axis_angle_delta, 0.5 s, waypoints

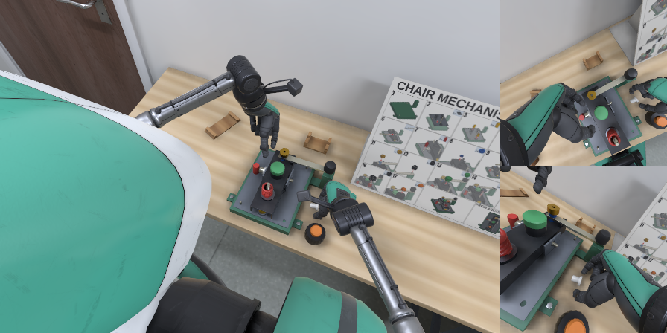R 451 -156 836, -2 25 -97, 100 8 0, 22, tips 15 21 125, 15 72 125, 6 43 74, -10 40 66, -21 39 60. L 491 6 955, -48 -26 -84, -87 0 50, 28, tips 15 -17 124, 15 -77 125, 6 -43 74, -10 -40 66, -21 -39 60. Base. Camera 9 -166 1664, 49 23 -84, 41 -91 -1

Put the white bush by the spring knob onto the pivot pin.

right position: 0.1 0.3 0.2; rotation: 0.03 -0.20 -0.98 0.2; gripper: 2.1; thumb: 0.0 0.0 -0.1; index: 0.0 0.0 0.0; middle: -0.1 0.0 0.0; ring: 0.0 0.0 0.0; little: 0.0 0.1 0.0
left position: 0.0 0.1 -0.1; gripper: 2.9; thumb: 0.0 0.0 0.0; index: 0.0 0.0 0.0; middle: -0.1 0.0 -0.1; ring: 0.0 0.0 0.0; little: 0.0 0.0 0.0
base: 0.0 0.0 0.0
